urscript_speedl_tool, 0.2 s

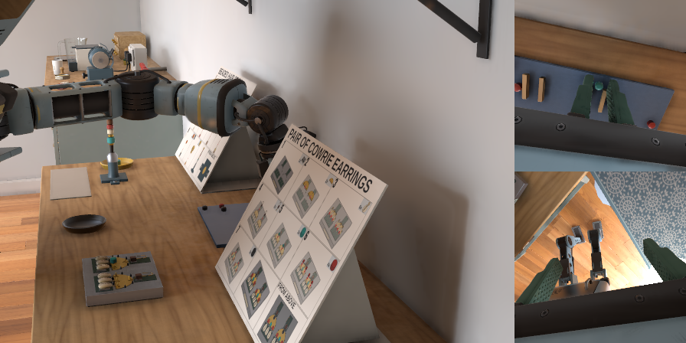R -459 278 1005, 0 100 0, -25 0 -97, 110. L 58 491 1559, 20 98 5, 22 0 -97, 20. Base. Camera 530, 0 26 97, 100 2 0

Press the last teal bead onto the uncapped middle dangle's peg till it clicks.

speedl(in_tool([0.000, 0.000, 0.000, 0.00, 0.00, 0.00]), a=5) # right
rq_move(0) # right
speedl(in_tool([-0.006, -0.001, 0.030, 0.00, 0.00, 0.00]), a=5) # left
rq_move(209) # left
set_base([0.000, 0.000, 0.00])
